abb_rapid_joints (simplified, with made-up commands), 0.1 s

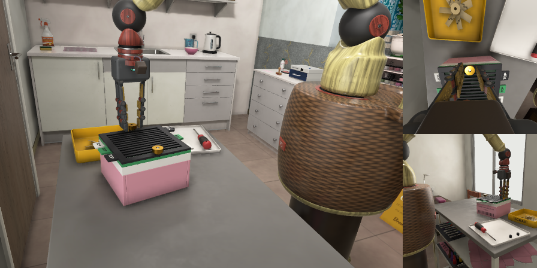R joints -7 31 31 76 0 42 65, 674 78 150, 0 0 -100, -85 -53 0, 34. Torso joints 370. Camera 510 848 434, -4 -93 -37, -100 2 7
MoveAbsJ [-6.8,31.4,30.6,75.9,0.2,41.9,64.8], v10, fine, tool0;
g_MoveTo 33.9;
Set_torso [370.3];

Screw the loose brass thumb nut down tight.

MoveAbsJ [-6.7,31.1,30.7,76.0,0.3,41.5,36.6], v20, fine, tool0;
